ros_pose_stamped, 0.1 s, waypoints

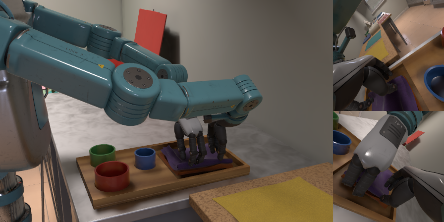R 582 -161 54, 0 1 -100, 7 100 1, 25, tips 15 27 124, 21 67 125, 4 67 125. L 495 -170 54, 0 0 -100, -27 96 0, 26, tips 16 -26 125, 21 -67 125, 4 -67 125. Base. Camera 195 -1000 498, 26 90 -34, 96 -28 0
right_pose: {position: {x: 0.5820, y: -0.1609, z: 0.0537}, orientation: {x: -0.035, y: -0.999, z: -0.003, w: 0.000}}
right_gripper: {position: 0.0252}
right_thumb: {thumb_x: 0.0147, thumb_y: 0.0267, thumb_z: 0.1243}
right_index: {index_x: 0.0213, index_y: 0.0668, index_z: 0.1251}
right_middle: {middle_x: 0.0043, middle_y: 0.0670, middle_z: 0.1252}
left_pose: {position: {x: 0.4946, y: -0.1702, z: 0.0535}, orientation: {x: -0.138, y: 0.990, z: 0.000, w: 0.001}}
left_gripper: {position: 0.0257}
left_thumb: {thumb_x: 0.0159, thumb_y: -0.0265, thumb_z: 0.1245}
left_index: {index_x: 0.0214, index_y: -0.0672, index_z: 0.1253}
left_middle: {middle_x: 0.0038, middle_y: -0.0670, middle_z: 0.1254}
base: {forward: 0.0000, left: 0.0000, turn_left: 0.000}

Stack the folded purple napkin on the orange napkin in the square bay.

right_pose: {position: {x: 0.5822, y: -0.1650, z: 0.0543}, orientation: {x: -0.036, y: -0.999, z: -0.003, w: 0.000}}
right_gripper: {position: 0.0246}
right_thumb: {thumb_x: 0.0148, thumb_y: 0.0266, thumb_z: 0.1238}
right_index: {index_x: 0.0213, index_y: 0.0665, index_z: 0.1250}
right_middle: {middle_x: 0.0042, middle_y: 0.0668, middle_z: 0.1249}
left_pose: {position: {x: 0.4947, y: -0.1732, z: 0.0542}, orientation: {x: -0.133, y: 0.991, z: -0.001, w: 0.002}}
left_gripper: {position: 0.0248}
left_thumb: {thumb_x: 0.0149, thumb_y: -0.0265, thumb_z: 0.1238}
left_index: {index_x: 0.0214, index_y: -0.0682, index_z: 0.1253}
left_middle: {middle_x: 0.0038, middle_y: -0.0663, middle_z: 0.1249}
base: {forward: 0.0001, left: -0.0003, turn_left: 0.000}
